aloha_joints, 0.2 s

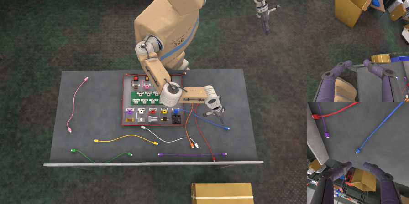R joints 103 30 -112 85 -51 -8 6, 576 -223 124, 49 14 -86, -68 67 -28, 27, tips 0 -23 146, 0 21 147. L joints 136 58 -112 121 -74 -4 -77, 464 350 282, 59 -2 -81, 53 -74 41, 28, tips 0 22 146, 0 -22 147. Torso joints 480. Base. Camera 481 -763 1437, -22 26 -94, 78 63 0
[2.366, 1.015, -1.947, 2.110, -1.293, -0.064, -1.337, 0.22, 0.000, 0.022, 0.146, 0.000, -0.022, 0.147, 1.799, 0.528, -1.953, 1.483, -0.892, -0.148, 0.098, 0.21, 0.000, -0.023, 0.146, 0.000, 0.021, 0.147, 0.480, 0.000, 0.000, 0.000]

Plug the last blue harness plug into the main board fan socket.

[2.365, 1.015, -1.948, 2.110, -1.293, -0.064, -1.338, 0.22, 0.000, 0.022, 0.146, 0.000, -0.022, 0.147, 1.743, 0.499, -1.953, 1.402, -0.836, -0.158, 0.212, 0.22, 0.000, -0.023, 0.146, 0.000, 0.021, 0.146, 0.481, 0.000, 0.000, 0.000]
